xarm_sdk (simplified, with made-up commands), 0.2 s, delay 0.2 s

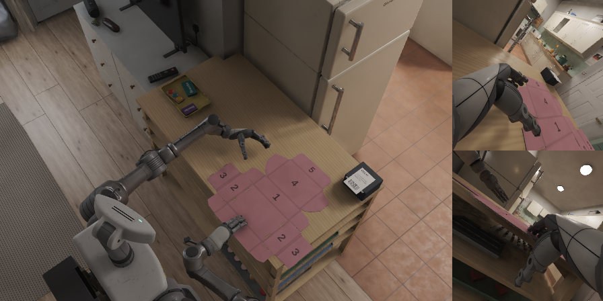R 488 25 790, 66 0 -75, 75 1 66, 104, tips 9 -11 133, 26 116 134, 7 116 134, -11 114 131. L 788 217 892, -10 -96 -25, -99 8 8, 104, tips 9 10 133, 25 -112 135, 6 -113 135, -11 -113 131. Base. Camera 28 -564 2549, 33 44 -84, 78 -63 -2
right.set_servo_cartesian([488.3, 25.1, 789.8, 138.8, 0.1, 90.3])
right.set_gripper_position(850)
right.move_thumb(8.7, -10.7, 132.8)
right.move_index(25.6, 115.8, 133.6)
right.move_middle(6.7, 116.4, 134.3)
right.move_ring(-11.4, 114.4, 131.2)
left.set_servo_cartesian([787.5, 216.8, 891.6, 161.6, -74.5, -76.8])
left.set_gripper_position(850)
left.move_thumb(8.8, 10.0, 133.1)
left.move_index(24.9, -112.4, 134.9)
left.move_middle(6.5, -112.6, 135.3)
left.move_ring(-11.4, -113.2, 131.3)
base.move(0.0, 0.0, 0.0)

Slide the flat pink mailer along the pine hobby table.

right.set_servo_cartesian([487.4, 25.4, 793.2, 140.4, 0.1, 89.8])
right.set_gripper_position(808)
right.move_thumb(8.8, -9.9, 133.1)
right.move_index(24.6, 105.8, 136.6)
right.move_middle(5.7, 103.0, 136.4)
right.move_ring(-11.4, 111.4, 132.2)
left.set_servo_cartesian([788.0, 216.7, 891.1, 161.6, -74.5, -76.7])
left.move_thumb(8.8, 9.9, 133.1)
base.move(0.1, 0.1, 0.0)
